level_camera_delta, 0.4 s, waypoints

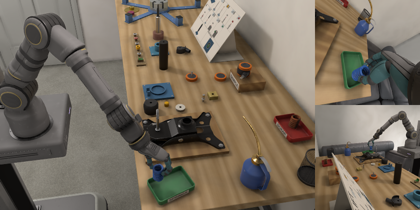R -2 724 567, 0 100 0, 92 0 -39, 28, tips 13 17 105, 20 57 105, 5 57 105. Base. Camera 817, -1 64 77, 100 1 0

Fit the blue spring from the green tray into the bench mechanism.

R499402521500495500485t501514497i499493498m500493498 B500500500
